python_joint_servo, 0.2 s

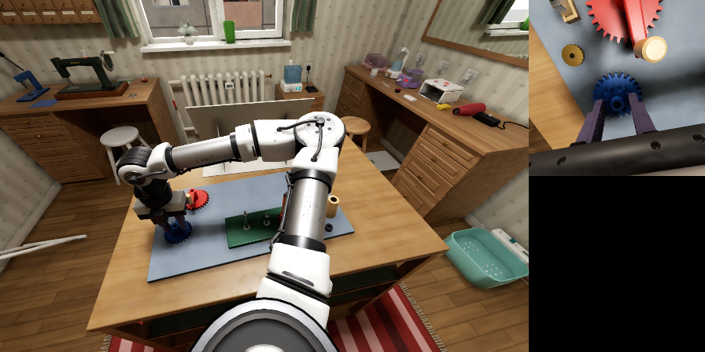R joints 23 105 -91 122 -77 81 91, 559 254 48, 0 0 -100, 13 -99 0, 35. Torso joints 587. Base. Head 0 44. Camera 252 0 542, 72 0 -70, 0 -100 0
arm.servo_j([0.400, 1.840, -1.597, 2.129, -1.352, 1.412, 1.582])
arm.gripper.move(0.035)
torso.move(0.587)
base.move(0.000, 0.000, 0.000)
head.move(-0.001, 0.771)

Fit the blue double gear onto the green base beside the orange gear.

arm.gripper.move(0.000)
